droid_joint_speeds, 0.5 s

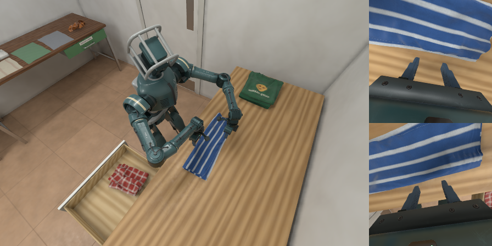R joints 85 33 -92 116 83 -87 82, 383 -86 907, 2 0 -100, 1 -100 0, 55. L joints 82 20 -85 74 84 -90 -125, 532 80 906, -2 -1 -100, 0 100 -1, 55. Torso joints 378. Base. Camera 646 -567 1902, -34 46 -82, 83 55 -4

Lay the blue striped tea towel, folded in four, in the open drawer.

[-0.08, -0.34, -0.12, -0.07, -0.27, 0.08, 0.27, 0.50, -0.08, -0.29, -0.03, -0.30, 0.03, 0.00, 0.03, 0.50, -0.001, 0.000, 0.000, 0.000]
